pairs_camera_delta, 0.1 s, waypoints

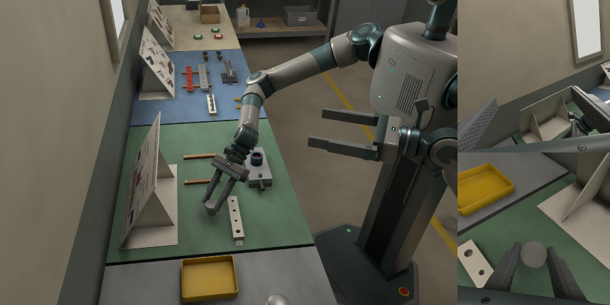R -60 178 1265, -46 88 4, -74 -41 53, 45. L 213 -60 845, -91 -20 37, 41 -52 75, 128. Base. Camera 1829, 0 -79 -61

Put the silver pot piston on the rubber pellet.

R: position x=+34 y=-48 z=+26 rotation rx=-0.4 ry=-3.2 rz=-2.5 grip=-10 | L: position x=+1 y=-2 z=+1 rotation rx=-0.1 ry=+0.0 rz=+0.0 | base forward=+0 left=+0 turn_left=+0.0
